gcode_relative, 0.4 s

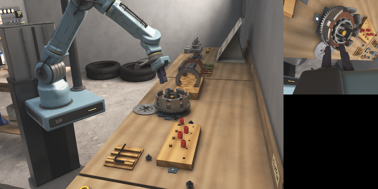R 520 312 113, 48 -11 -87, 85 -20 49, 20. Base. Camera 1305 -438 460, -73 59 -35, 64 77 -5

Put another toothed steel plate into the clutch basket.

G91 G1 X-7.9 Y26.2 Z21.9 A7.4 B3.0 C-7.6 S20.0
